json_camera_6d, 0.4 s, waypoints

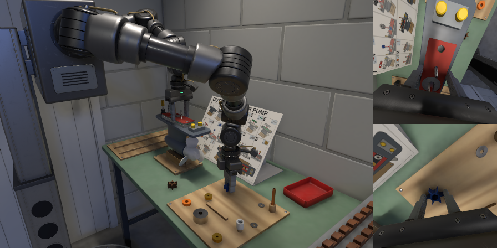R 162 229 945, 4 94 33, 21 32 -92, 41. L -28 -34 1083, 3 94 33, -82 22 -53, 57. Base. Camera 560, -3 -94 -34
{"right": {"position": [0.162, 0.229, 0.945], "rotation": [0.978, -0.102, 0.182, 0.206, 0.320, -0.925], "gripper": 0.041}, "left": {"position": [-0.028, -0.034, 1.083], "rotation": [0.573, 0.256, -0.778, -0.819, 0.218, -0.531], "gripper": 0.057}, "base": [0.000, 0.000, 0.000]}

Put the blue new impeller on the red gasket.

{"right": {"position": [0.160, 0.206, 0.938], "rotation": [0.976, -0.104, 0.191, 0.214, 0.319, -0.923], "gripper": 0.036}, "left": {"position": [-0.028, -0.039, 1.080], "rotation": [0.574, 0.258, -0.777, -0.818, 0.219, -0.532], "gripper": 0.069}, "base": [0.000, 0.000, 0.000]}
